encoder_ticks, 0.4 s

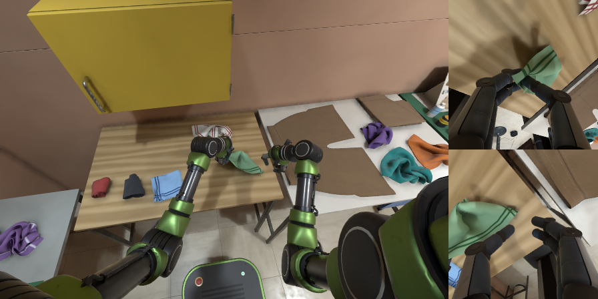R joints 20 0 111 42 -87 111, 513 -292 900, 18 1 -98, -60 -79 -12, 28, tips 0 -23 146, 12 22 147, -12 22 147. L joints -28 17 88 23 -58 150, 584 -95 901, 14 -16 -98, 59 -78 21, 0, tips 0 5 143, 12 -6 145, -12 -6 145. Torso joints 658. Base. Head -9 54. Camera 106 -12 1654, 57 -9 -82, -15 -99 0
2280,2048,3311,2525,1058,3316,28,0,-23,146,12,22,147,-12,22,147,1735,2239,3054,2309,1388,3760,0,0,5,143,12,-6,145,-12,-6,145,658,0,0,2048,1949,2668

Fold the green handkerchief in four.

2235,2052,3303,2495,1080,3353,28,0,-23,146,12,22,147,-12,22,147,1770,2172,3137,2319,1362,3723,0,0,0,141,12,-2,143,-12,-2,143,658,0,0,2048,1949,2667
